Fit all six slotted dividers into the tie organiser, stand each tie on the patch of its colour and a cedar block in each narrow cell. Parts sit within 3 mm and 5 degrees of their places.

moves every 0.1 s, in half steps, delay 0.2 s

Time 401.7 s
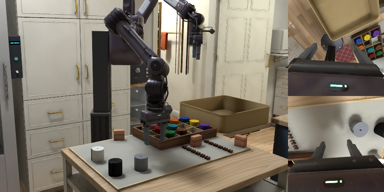C512 R505611535500600501417500445064e471495586 L575542702500600500501500400110e521444759

R465504461
R475510473
R485510488
R493504497
hold
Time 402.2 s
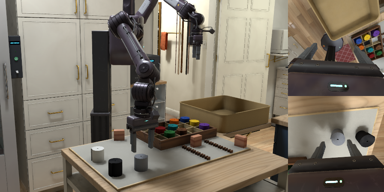C512 R497613524500600501417500445064e475499585 L575542702500600500501500400110e521444759

hold
R498500504
R497512502
R498526501
R498528501
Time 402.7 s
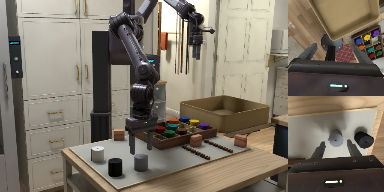C512 R497615524500600500416500445064e476499585 L575542702500600500501500400110e521444759

R498522504
R498510504
hold
hold
hold
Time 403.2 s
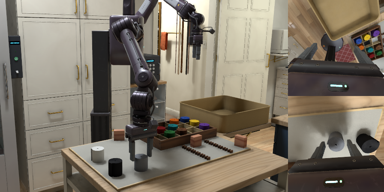C512 R497620524500600500417500445064e478502584 L575543702500600500501500400110e521444759

R498498501500500500481
hold
hold
hold
hold
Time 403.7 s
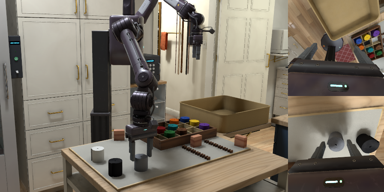C512 R497620524500600500417500445051e478503584 L575542702500600500501500400110e521444759

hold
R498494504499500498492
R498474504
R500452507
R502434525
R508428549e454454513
